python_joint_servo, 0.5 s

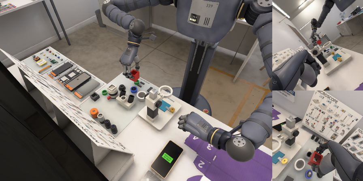R joints 63 58 -74 132 41 -76 80, 477 -165 185, 0 17 -98, 100 -4 0, 35, tips 15 21 124, 24 70 125, 7 71 125, -10 42 56, -22 42 51. L joints 60 36 -62 55 132 -86 -95, 572 167 147, -11 -49 -87, 18 85 -50, 0, tips 21 -44 80, 18 -47 124, 6 -44 74, -10 -40 66, -22 -39 60. Torso joints 742. Base. Camera 942 232 754, -50 -42 -75, -59 80 -5
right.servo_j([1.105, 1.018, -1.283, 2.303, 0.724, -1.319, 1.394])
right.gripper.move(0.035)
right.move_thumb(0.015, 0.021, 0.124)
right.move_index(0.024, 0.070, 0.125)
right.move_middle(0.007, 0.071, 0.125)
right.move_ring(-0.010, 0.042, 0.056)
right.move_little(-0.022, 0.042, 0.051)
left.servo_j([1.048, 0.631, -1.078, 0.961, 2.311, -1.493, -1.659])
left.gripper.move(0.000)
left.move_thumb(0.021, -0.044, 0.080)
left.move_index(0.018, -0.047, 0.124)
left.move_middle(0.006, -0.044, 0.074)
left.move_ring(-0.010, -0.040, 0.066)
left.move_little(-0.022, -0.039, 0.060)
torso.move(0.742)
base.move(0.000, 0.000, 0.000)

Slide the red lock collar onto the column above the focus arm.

right.servo_j([1.308, 0.635, -1.231, 2.110, 0.831, -1.614, 1.482])
right.gripper.move(0.020)
right.move_thumb(0.016, 0.038, 0.120)
right.move_index(0.023, 0.061, 0.123)
right.move_middle(0.006, 0.063, 0.123)
right.move_ring(-0.011, 0.042, 0.056)
right.move_little(-0.021, 0.042, 0.051)
left.servo_j([1.047, 0.632, -1.077, 0.962, 2.312, -1.493, -1.659])
left.move_thumb(0.022, -0.045, 0.081)
left.move_index(0.017, -0.048, 0.125)
left.move_middle(0.006, -0.043, 0.074)
